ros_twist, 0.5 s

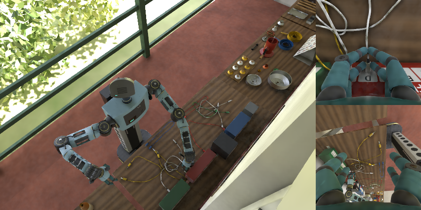R 296 -409 1137, 4 27 -96, -98 17 0, 89, tips 19 -53 131, 19 52 131, -19 52 131, -19 -52 131. L 575 65 846, 0 0 -100, 0 100 0, 0, tips 19 6 132, 19 -9 132, -19 -11 131, -19 10 130. Base. Camera 834 -419 2594, -40 35 -85, 72 70 -5

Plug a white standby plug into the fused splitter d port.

right_twist: {linear: {x: 0.072, y: 0.101, z: -0.063}, angular: {x: -0.05, y: 0.02, z: -0.76}}
right_gripper: {position: 0.049}
right_thumb: {thumb_x: 0.000, thumb_y: 0.045, thumb_z: 0.000}
right_index: {index_x: 0.000, index_y: -0.039, index_z: 0.000}
right_middle: {middle_x: 0.000, middle_y: -0.044, middle_z: 0.000}
right_ring: {ring_x: 0.000, ring_y: 0.043, ring_z: 0.000}
left_twist: {linear: {x: -0.011, y: 0.000, z: 0.008}, angular: {x: 0.00, y: 0.00, z: 0.00}}
left_gripper: {position: 0.086}
left_thumb: {thumb_x: 0.002, thumb_y: 0.144, thumb_z: 0.031}
left_index: {index_x: 0.000, index_y: -0.161, index_z: 0.049}
left_middle: {middle_x: 0.000, middle_y: -0.150, middle_z: 0.042}
left_ring: {ring_x: 0.000, ring_y: 0.150, ring_z: 0.041}
cmd_vel: {linear: {x: 0.001, y: 0.000}, angular: {z: 0.000}}
